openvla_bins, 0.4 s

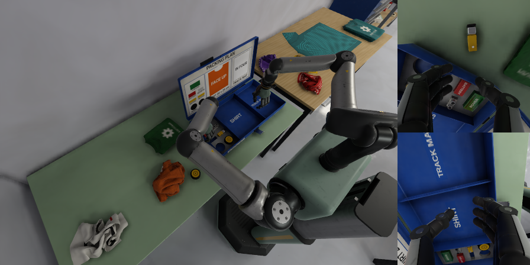R 394 -197 1192, -2 53 85, 53 72 -44, 34, tips 0 -27 145, 23 25 147, 0 25 147, -23 25 147. L 27 20 1102, -4 51 86, -91 -37 18, 42, tips 0 31 145, 23 -29 147, 0 -29 147, -23 -29 147. Base. Camera 1053, 3 -52 -85

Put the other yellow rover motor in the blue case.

128 128 128 128 128 128 68 128 128 128 128 128 128 128 128 128 128 128 128 95 174 121 129 109 97 85 128 128 128 128 128 128 128 128 128 128 128 128 128 128 128
